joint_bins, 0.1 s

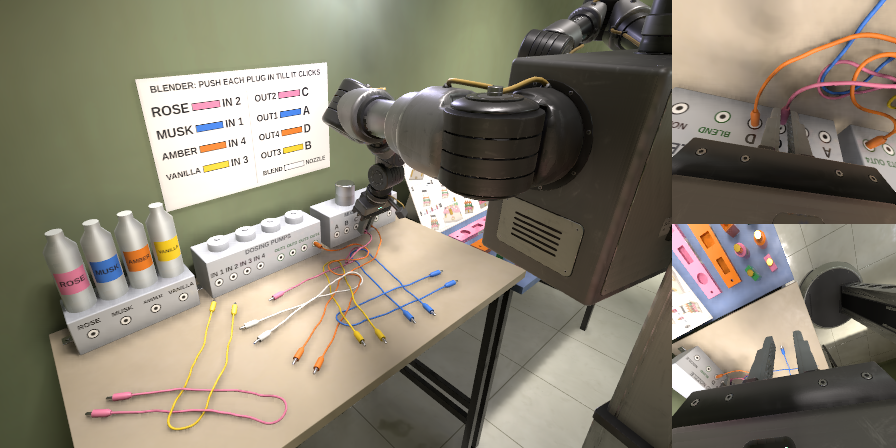R joints 115 25 -107 138 -70 11 -70, 374 -169 248, 0 0 -100, -100 -2 0, 26. L joints 89 -1 -126 68 -54 -12 -4, 655 82 50, 39 9 -92, -23 97 0, 11. Torso joints 800. Camera -246 603 590, 81 -38 -45, -44 -90 -2

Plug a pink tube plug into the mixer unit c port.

129 128 128 128 128 129 128 61 127 129 132 126 126 127 124 0 127
